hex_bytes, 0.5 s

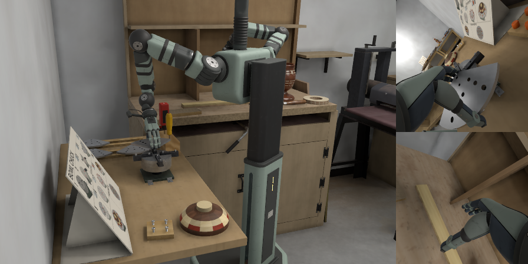R 142 328 2190, 1 100 1, -63 -1 77, 81, tips 13 -10 103, 18 89 104, 3 90 105, -11 90 102. L -196 543 1458, 5 99 -10, -31 11 94, 81, tips 14 19 98, 19 -98 99, 3 -98 101, -11 -93 101. Base. Camera 654, 0 32 95, 100 -1 0

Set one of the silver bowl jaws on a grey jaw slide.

8008008008008008000008008008008008008008008008008008008007F2816866800800800000800800800800800800800800800800800800800800800
